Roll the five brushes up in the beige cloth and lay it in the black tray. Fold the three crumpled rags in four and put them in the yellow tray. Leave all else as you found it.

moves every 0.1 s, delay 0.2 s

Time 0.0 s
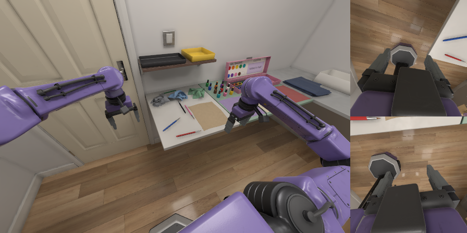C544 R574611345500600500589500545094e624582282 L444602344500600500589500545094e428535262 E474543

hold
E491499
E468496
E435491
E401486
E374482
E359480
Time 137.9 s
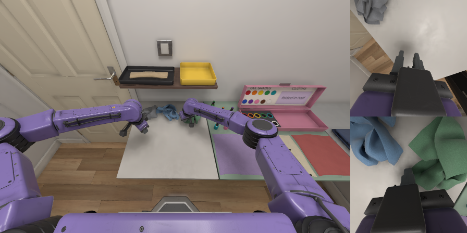C550 R517669380488595528592500538000e577591305 L456643343500598521571514431027e389568285 E500550

R500495486e512497497
R500497489
R500499493
hold
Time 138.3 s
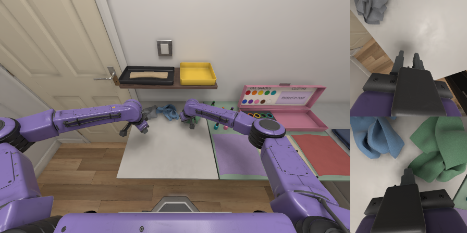C550 R517666376488595529592500538000e581590304 L456643343500598521571514431027e389568285 E500550

hold
hold
R500500500500500500540
R500499500500500500540
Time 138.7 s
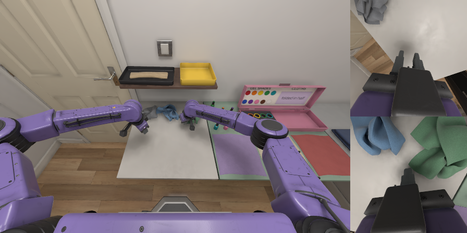C550 R517666374488595528592500538000e583590304 L456644343500598521571514431027e389568285 E500550

R500499500500500500539
hold
R500500500
hold
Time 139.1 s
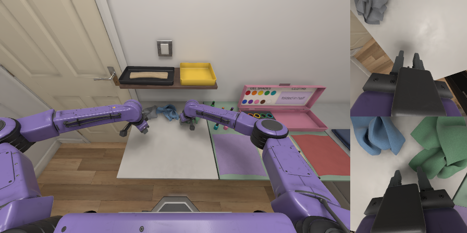C550 R517666374488595528592500538044e583590304 L456643343500598521571514431027e389568285 E500550

hold
R500500503499502500500
R501501506498504499496
R501501511495508497500
R501502513493511496500
R501503514491514495500
R502504512491514495500
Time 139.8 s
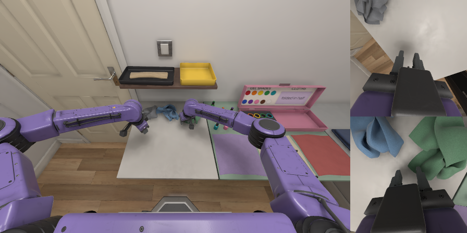C550 R517667376490596526594500534040e580590305 L456643343500598521571514431027e389568286 E500550

R501504509492512497500
R501505506494509499497
R500506504495507501500
R500507503495505501500
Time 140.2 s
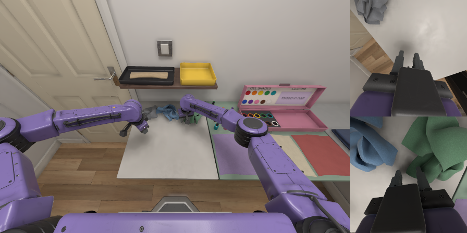C550 R518668380499599517598498519040e567591306 L456644343500598521571514431027e389568285 E500550

R500506501495504501500
R500505500497503501500
R500503500498502500500
hold
